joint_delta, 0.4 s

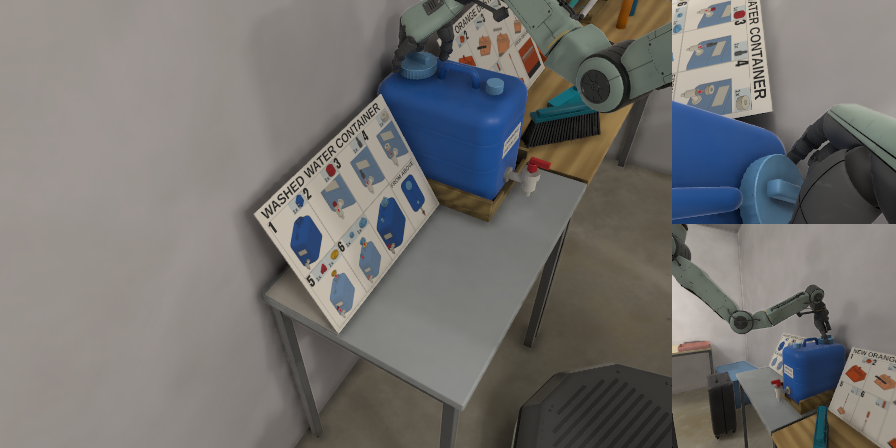R joints 10 36 79 32 -88 -77, 770 -10 297, 31 -13 -94, 39 92 0, 64, tips 20 -1 149, 20 113 150, 8 52 89, -13 49 80. Torso joints 717. Camera -21 787 935, 59 -38 -71, -62 -77 -10

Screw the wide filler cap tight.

R524598314597396214500t500500500m500500500r500500500
